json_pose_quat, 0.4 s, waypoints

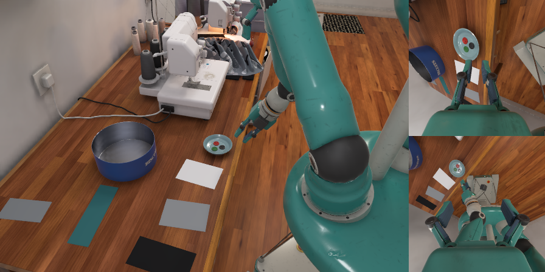R 462 82 390, 0 0 -100, 0 -100 0, 96. L 402 158 94, 38 32 -87, -66 -56 -50, 21. Camera -181 650 759, 64 -38 -66, -51 -86 0
{"right": {"position": [0.462, 0.082, 0.390], "rotation": [0.000, -1.000, 0.000, 0.000], "gripper": 0.096}, "left": {"position": [0.402, 0.158, 0.094], "rotation": [0.233, -0.876, 0.407, -0.109], "gripper": 0.021}}

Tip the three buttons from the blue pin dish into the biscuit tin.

{"left": {"position": [0.408, 0.154, 0.078], "rotation": [0.242, -0.864, 0.425, -0.119]}}
